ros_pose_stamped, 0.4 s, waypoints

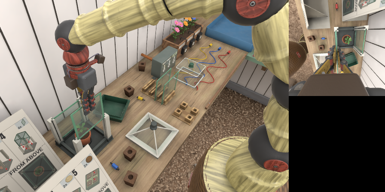R 636 42 295, 0 0 -100, 97 -25 0, 2. Camera 290 434 879, 23 -65 -72, -92 -38 5
pose: {position: {x: 0.6365, y: 0.0416, z: 0.2953}, orientation: {x: -0.792, y: -0.611, z: 0.000, w: 0.002}}
gripper: {position: 0.0022}

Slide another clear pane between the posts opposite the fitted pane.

pose: {position: {x: 0.6377, y: 0.0413, z: 0.2201}, orientation: {x: -0.791, y: -0.611, z: 0.000, w: 0.002}}
gripper: {position: 0.0000}
